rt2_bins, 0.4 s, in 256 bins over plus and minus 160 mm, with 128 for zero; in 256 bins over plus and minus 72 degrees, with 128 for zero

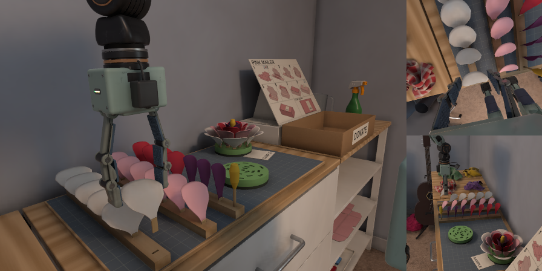R 430 166 932, 0 0 -100, 0 -100 0, 73. Base. Camera 75 369 1108, 69 -68 -25, -71 -70 -3

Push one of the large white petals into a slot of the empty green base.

0 154 67 173 128 128 128 120 128 128 128
